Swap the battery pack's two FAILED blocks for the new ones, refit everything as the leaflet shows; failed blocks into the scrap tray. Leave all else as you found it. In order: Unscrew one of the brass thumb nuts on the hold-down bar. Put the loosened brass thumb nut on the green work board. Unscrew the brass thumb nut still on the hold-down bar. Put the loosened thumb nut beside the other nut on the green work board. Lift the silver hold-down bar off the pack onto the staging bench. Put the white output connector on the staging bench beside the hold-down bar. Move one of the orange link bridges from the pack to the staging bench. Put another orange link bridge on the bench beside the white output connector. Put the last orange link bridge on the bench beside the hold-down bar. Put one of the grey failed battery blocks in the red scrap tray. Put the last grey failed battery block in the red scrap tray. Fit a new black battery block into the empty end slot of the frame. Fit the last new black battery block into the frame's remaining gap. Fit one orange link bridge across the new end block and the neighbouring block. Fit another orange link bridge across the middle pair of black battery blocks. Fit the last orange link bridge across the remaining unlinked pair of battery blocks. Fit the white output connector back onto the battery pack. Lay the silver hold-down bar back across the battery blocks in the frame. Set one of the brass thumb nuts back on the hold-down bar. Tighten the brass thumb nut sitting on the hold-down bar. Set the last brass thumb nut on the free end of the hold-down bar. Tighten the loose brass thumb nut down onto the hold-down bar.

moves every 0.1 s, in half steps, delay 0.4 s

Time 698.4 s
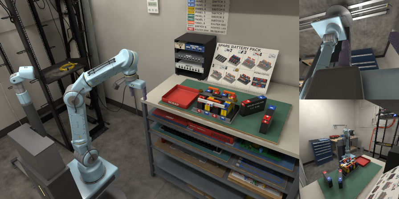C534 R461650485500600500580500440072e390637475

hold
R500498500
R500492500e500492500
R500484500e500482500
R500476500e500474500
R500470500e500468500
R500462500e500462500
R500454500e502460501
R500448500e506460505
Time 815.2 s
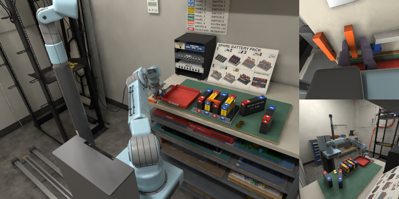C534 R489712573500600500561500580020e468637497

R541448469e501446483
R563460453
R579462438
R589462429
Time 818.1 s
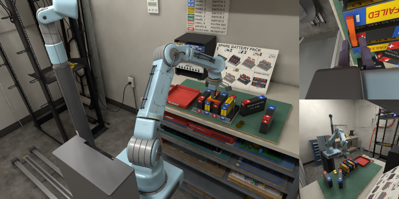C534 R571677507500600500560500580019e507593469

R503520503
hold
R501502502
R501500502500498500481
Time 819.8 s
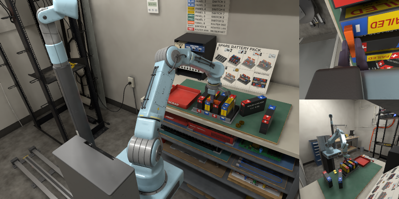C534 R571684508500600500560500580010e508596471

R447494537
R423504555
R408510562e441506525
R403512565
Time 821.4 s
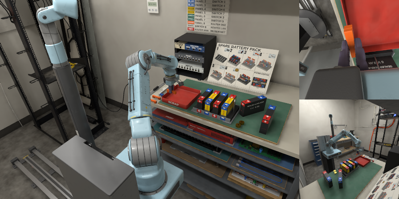C534 R511687548500600500560500580010e473605484

R417546557
R434550545
R457554530
R479558515
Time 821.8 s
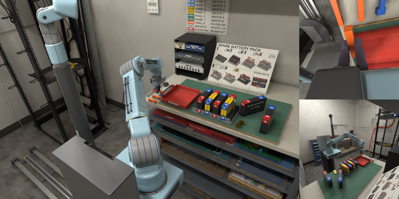C534 R490694563500600500560500580010e463618490

R493544504e494532508
R501526502e493520504
R500510500e496508501
hold
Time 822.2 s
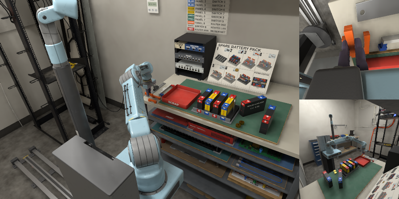C534 R476704572500600500560500580010e460633495

hold
hold
R500502500500500500510
R500502500500500500509
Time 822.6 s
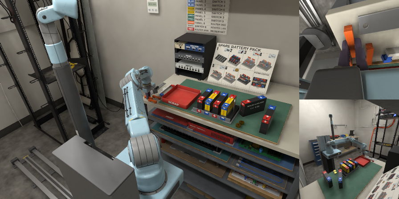C534 R474712573500600500560500580010e459638497

hold
hold
R500496500
R499486498
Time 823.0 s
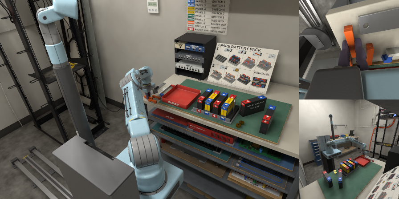C534 R474712573500600500560500580014e459638496

R499474496
R501456496500502500500
R511444495500506500503
R533448486500516500500
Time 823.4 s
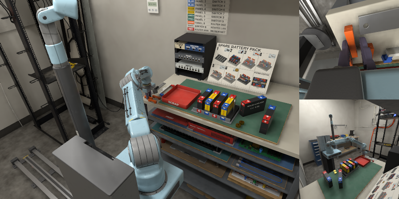C534 R474711573500600500560500580020e459638496

R557460474500526500505
R581464463500536500500
R595464456500544500500e521454485
R605462453500548500500
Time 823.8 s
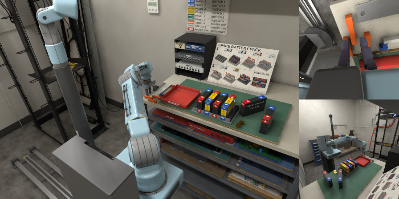C534 R476702572500600500563500578023e459632495

R600462452498546501505
R602462452500546500500
R603462454499548498503
R603462454499548498500e537480493
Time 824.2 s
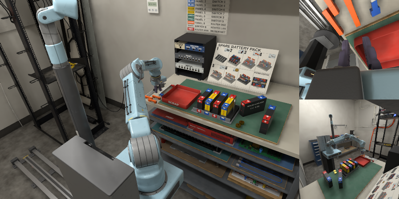C534 R494694564500600500582500557025e463621492

R600464452500546500503e537484493
R599464453500544500500e544486493
R595466456500542500500e548490494
R579472463498536501500e542494495
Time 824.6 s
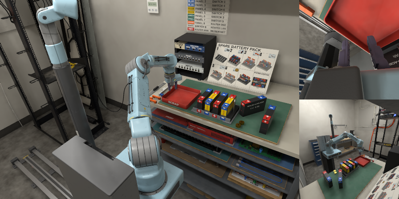C534 R517685554500600500597500524033e471613489

R564480470498530501500e535500498
R553490475500524500500
R555498475500526500500
R574500467500534500500
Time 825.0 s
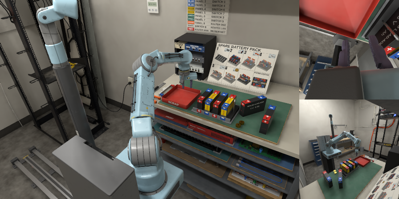C534 R538678544500600500600500491037e481610487

R590502460499540498500
R593510457499542498500
R580518461500538500500e551528501
R558518472500526500500
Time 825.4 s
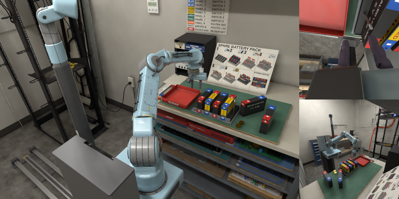C534 R550676538499600500595501470036e488610487

R535512485500516500500
R515506493
hold
hold
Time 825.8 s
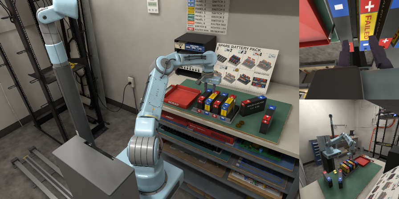C534 R569678530500600499583500444037e500615487

hold
R500510500
R502522501
R502536501
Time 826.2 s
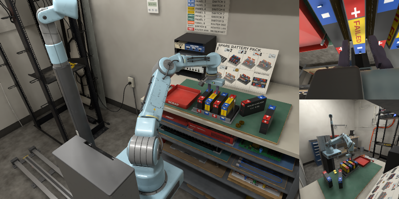C534 R572680528500600500580500440036e503617487

R502542499
R499536498
R501526498
R502514499
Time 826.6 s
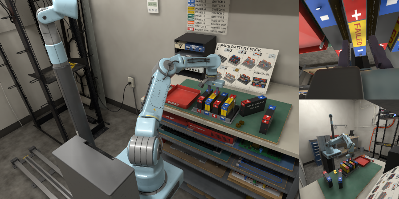C534 R573683529500600500580500440036e504618487

hold
R500500500
R500500500500500500488
R500500500
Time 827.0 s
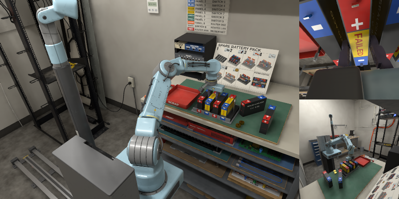C534 R573690528500600500580500440036e504621489

hold
hold
hold
hold
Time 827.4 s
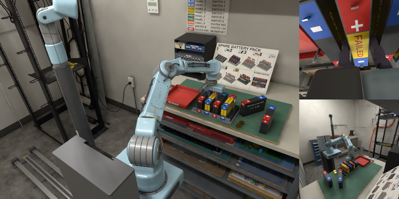C534 R573690528500600500580500440034e504621489

hold
hold
R498498501
R498490501
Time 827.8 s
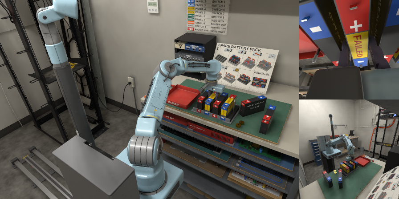C534 R573690528500600500580500440033e504621489

R498476501
R498458501e496484495
R500442500e495478491
R500416500e498468486
R500404500e500464481
R502402499e504462478
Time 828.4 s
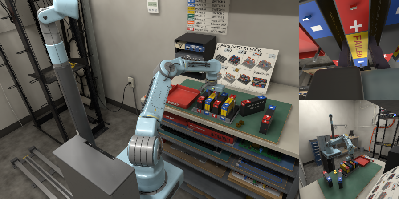C534 R573689528499600499580500440033e504621488

R502414499
R502430499
R501450498
R500474500
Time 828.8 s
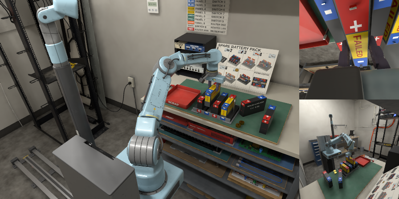C534 R573672528499600499580501440033e504615486

R500488500
hold
hold
hold
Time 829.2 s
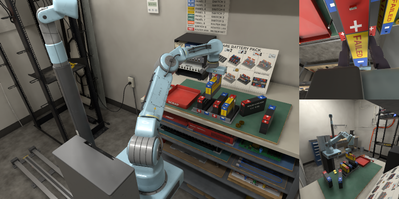C534 R573661528499600500580501440033e506610482

hold
R499490496
R499490496499500496500
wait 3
R488488508
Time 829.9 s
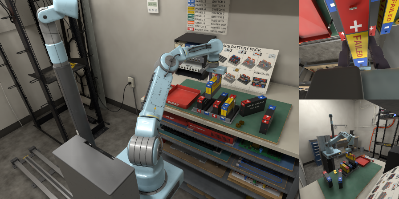C534 R573661528499600500580501440033e506610482

R474482518
R458478534
R450476541
R453480538500500500500
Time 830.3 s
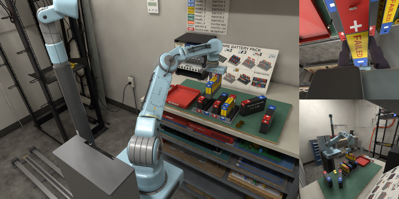C534 R573660528500600500580500440033e505609482

R461486531
R458492534
R443498547e472520519
R430512557
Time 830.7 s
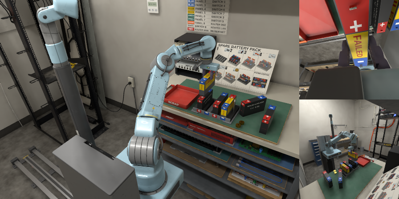C534 R564657536500600500580500440033e501609484

R425530561
R426542558
R428548558
R428550558
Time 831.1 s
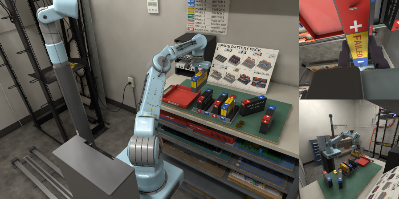C534 R553658545500600500580500440033e497612486

R430552557
R441558545
R459560531
R479556515e488540514
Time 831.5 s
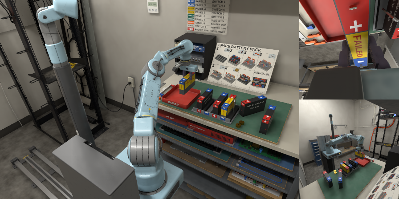C534 R537669558500600500580500440033e490620491

R492546502
R501528496
R503512495
R501502498
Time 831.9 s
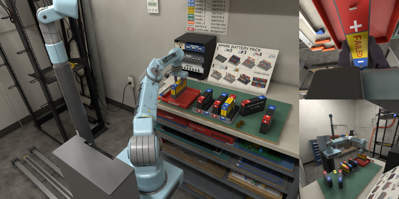C534 R525684567500600500580500440033e486630496

hold
hold
R501508498500500500511
hold
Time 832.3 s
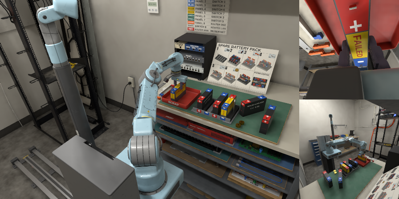C534 R525690568499600500580501440033e484635497

hold
hold
R500496500
R498482501
R498458501
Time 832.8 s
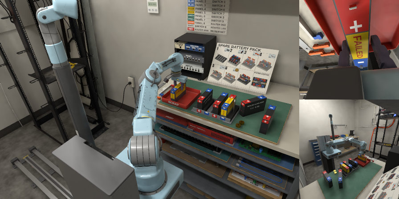C534 R525690567499600500580501440045e484635497

R498434501
R510434493500500500497
R525456480
R545476461498500501496
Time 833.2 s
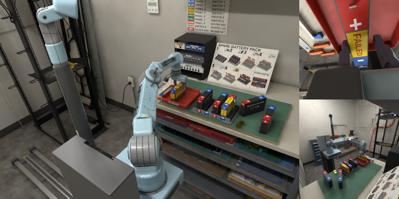C534 R525688567500600500580500440045e484634497

R565490440e498466488
R582496427500500500494
R590498420
R594498417500500500503
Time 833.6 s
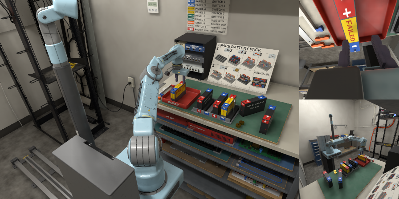C534 R528676564500600500580500440040e487628495

R596500416e536474481
R590500420e539482484
R581500429e540484481
R581500429500500500503e546486480
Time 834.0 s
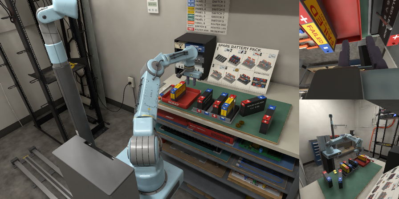C534 R547676549499600500580500440032e489620492

R587502423e552490478
R589504420e556494479
R580504427
R567504440
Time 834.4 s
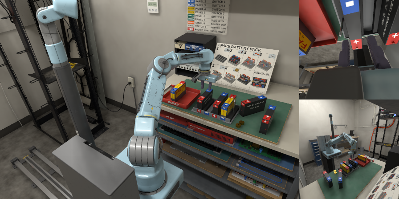C534 R565676532499600500580501440036e497615488

R549504456
R532508474
R518514484
R510514491
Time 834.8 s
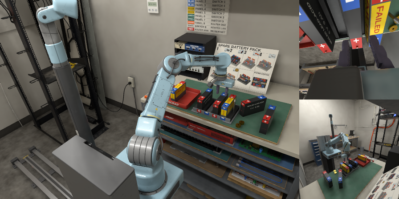C534 R584677516499600500580501440037e510613483

hold
hold
hold
hold
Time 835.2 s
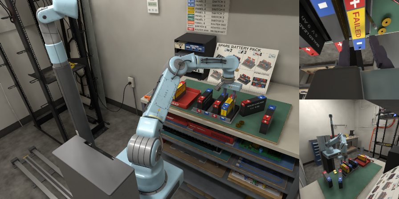C534 R590679510499600500580501440037e516614481

hold
R501502502
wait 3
R500510500
R498524501
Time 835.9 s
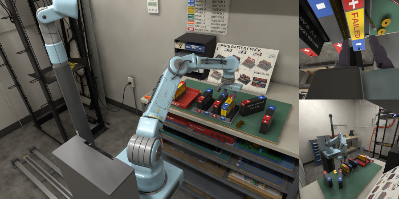C534 R591679510499600500580500440037e516614481

R498536501
R500540500e497522511
R502536499
R502528499
R501514498
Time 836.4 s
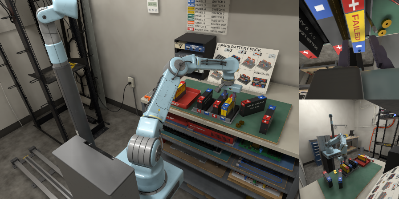C534 R591682510499600500580500440037e516615481

hold
R500500500
R500500500499500498487
hold
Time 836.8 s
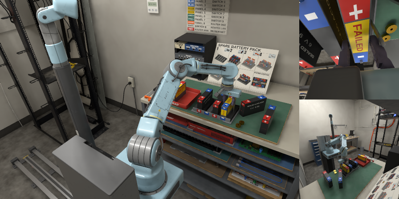C534 R591689510499600500580500440037e517619483

hold
hold
hold
hold
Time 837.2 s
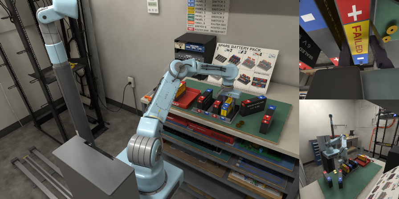C534 R591690510500600500580500440037e516619483

hold
hold
R501498502
R501488502
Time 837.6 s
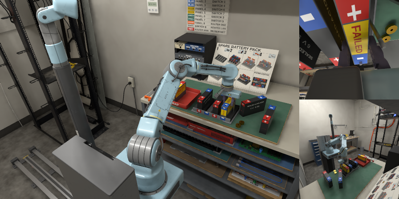C534 R591690510500600500580500440033e516619483

R501476502
R500458500
R500442500
R500426500
R500406500
R500398500e497466482
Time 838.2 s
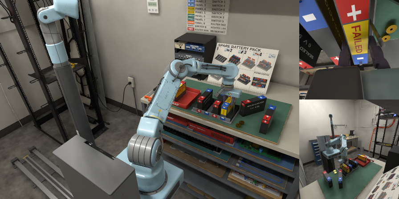C534 R591689510499600499580500440033e517619483

R502408499e497472484
R500432500501500498500
R501452498
R499472498
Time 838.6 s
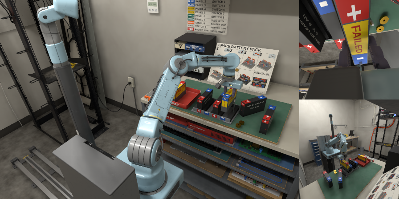C534 R591672510499600499580500440033e517612479

hold
hold
R500492500
hold
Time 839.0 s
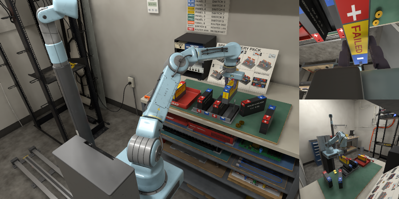C534 R591660510499600500580501440033e517608477

R492486507
R478480517
R453478538
R432484557
R418486567
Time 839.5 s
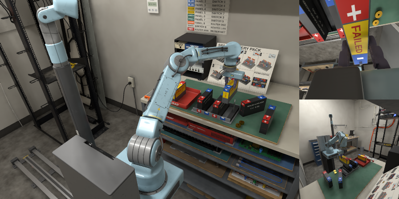C534 R591661510499600500580501440033e517608476

R413486571e439504525
R415486570
R415488570
R421488564501500498500
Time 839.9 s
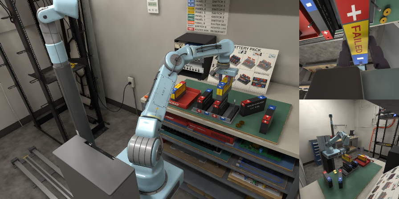C534 R582658518499600500580500440033e511606478

R430490557
R446494544
R465500528
R471516521
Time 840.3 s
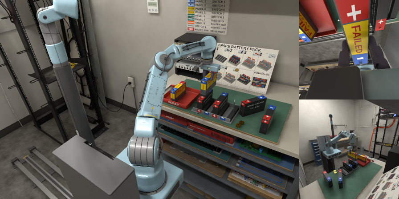C534 R563657533499600500580500440033e499608483

R466534527e473528521
R455558537e466538527
R450572541
R454582535
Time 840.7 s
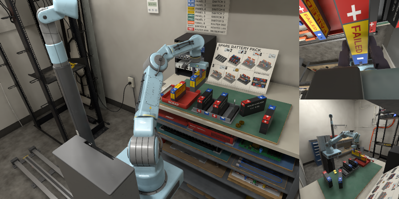C534 R551657543499600500580500440033e493610486

R466582527
R483568512
R494550502
R499530498499500496500
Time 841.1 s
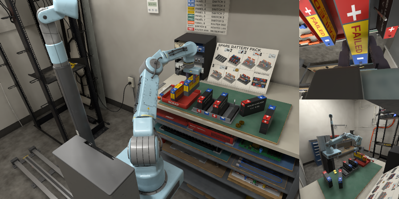C534 R541671551499600500580501440033e486617491

R501514498e492516509
R501500498e494510506
R501500498e497504503
hold
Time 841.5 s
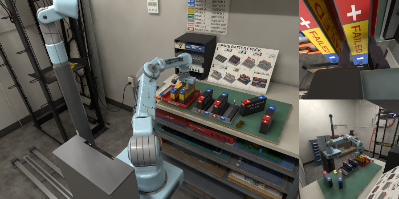C534 R536687555499600500580501440033e483625494

hold
R499508498500500500511
hold
hold
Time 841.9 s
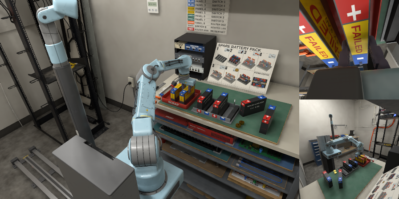C534 R537690555500600500580500440033e482627495

hold
hold
R502502499
R500492500
R499478502
